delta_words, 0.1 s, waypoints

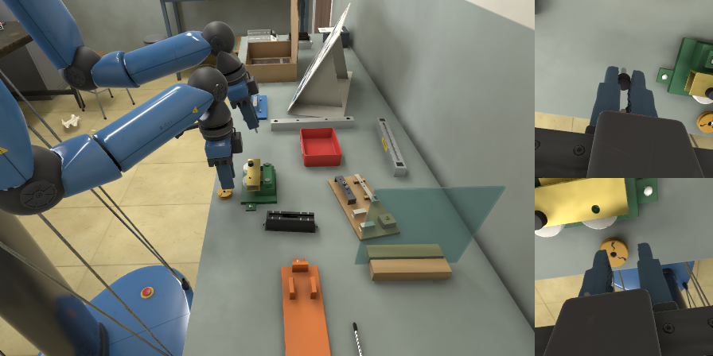R -109 471 572, 5 100 1, 4 1 -100, 28. L -55 430 759, 29 96 1, 1 0 -100, 12. Base. Camera 538, -2 64 77, 100 4 0

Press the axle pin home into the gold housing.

R right 4 up 13 near 19 ccw 2 tipright 3 open 33 L down 1 near 22 tipright 1 close 12 B500500500
